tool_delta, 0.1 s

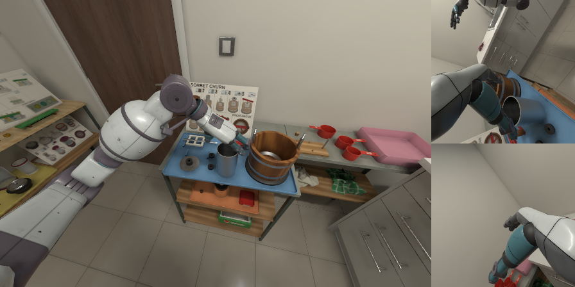R 670 117 125, -13 19 97, 94 -30 18, 119, tips 21 -14 152, 30 130 154, 6 130 155. L 35 371 390, 17 90 40, -91 0 41, 119, tips 21 14 152, 30 -130 154, 6 -130 154. Base. Head 10 43. Camera 589, 0 68 73, 100 0 0

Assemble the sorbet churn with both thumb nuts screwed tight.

Rt500500500 L498500516t500500500i500500500m500500500 B500500500
